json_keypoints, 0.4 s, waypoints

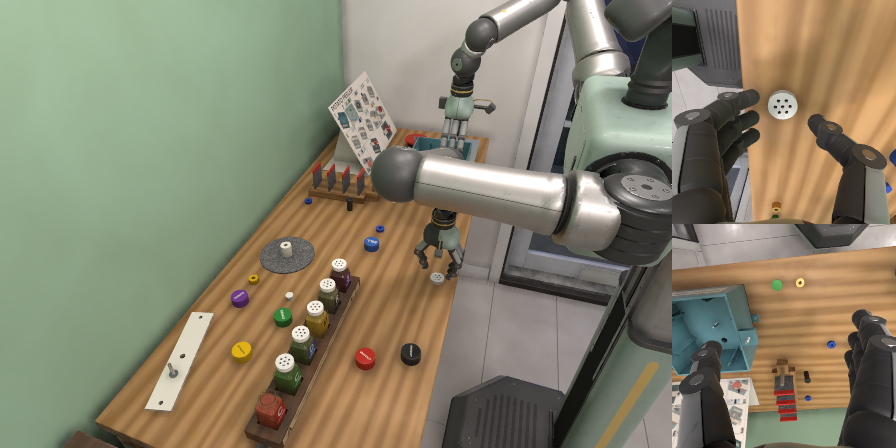R 400 -336 269, 1 0 -100, 0 100 0, 126, tips 0 -75 145, 23 74 147, 0 74 147, -23 74 147. L 369 -25 53, 0 0 -100, 100 2 0, 50, tips 0 34 145, 23 -33 147, 0 -33 146, -23 -33 146. Base. Camera 265 858 859, 33 -73 -60, -93 -37 -5
{"right": {"points": [399.4, -336.0, 389.0, 400.3, -409.2, 269.1, 400.3, -263.1, 268.8], "thumb": [0.0, -75.3, 145.1], "index": [23.0, 73.7, 146.7], "middle": [0.0, 73.6, 146.7], "ring": [-23.0, 73.6, 146.7]}, "left": {"points": [369.3, -25.7, 173.1, 403.7, -24.8, 52.9, 334.1, -26.2, 53.2], "thumb": [0.0, 34.2, 144.8], "index": [23.0, -32.5, 146.5], "middle": [0.0, -33.1, 146.5], "ring": [-23.0, -32.8, 146.3]}, "base": [0.0, 0.0, 0.000]}

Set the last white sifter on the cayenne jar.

{"right": {"points": [400.6, -335.8, 389.0, 400.4, -408.8, 269.0, 400.2, -262.7, 269.0]}, "left": {"points": [368.7, -27.7, 138.5, 403.6, -27.3, 18.4, 332.9, -28.7, 18.6], "index": [23.0, -32.6, 146.4], "middle": [0.0, -33.6, 147.0], "ring": [-23.0, -32.9, 146.3]}, "base": [0.2, -0.4, 0.000]}
